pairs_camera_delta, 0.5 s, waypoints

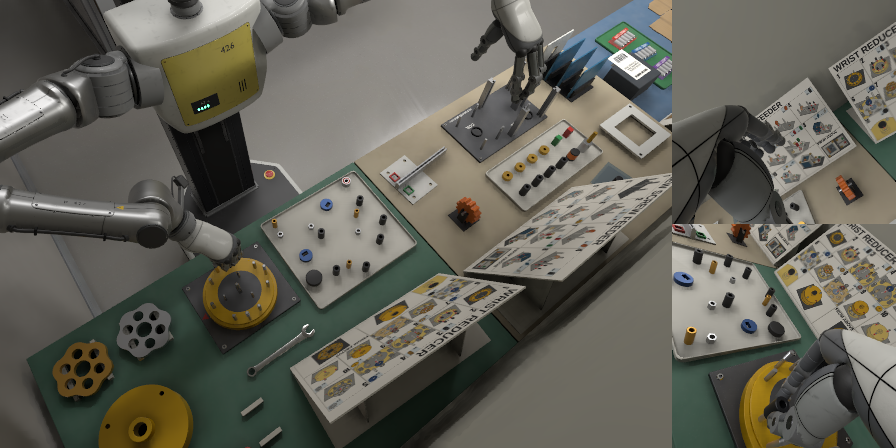R -245 77 1014, -4 46 89, 95 30 -11, 4, tips 16 36 134, 17 64 135, 7 49 68, -11 46 60. L 308 -286 865, -4 46 89, -60 -72 35, 104, tips 9 10 133, 25 -112 135, 7 -113 135, -11 -113 131. Base. Camera 1025, 4 -46 -88

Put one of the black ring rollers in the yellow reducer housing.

R: position x=-1 y=+6 z=+11 rotation rx=-0.1 ry=+0.0 rz=+0.0 grip=-4 thumb thumb_x=+0 thumb_y=+13 thumb_z=-4 index index_x=+2 index_y=-13 index_z=-4 middle middle_x=+0 middle_y=+0 middle_z=+0 ring ring_x=+0 ring_y=+0 ring_z=+0 | L: position x=+0 y=+0 z=+0 rotation rx=+0.0 ry=+0.0 rz=+0.0 | base forward=+0 left=+0 turn_left=+0.0
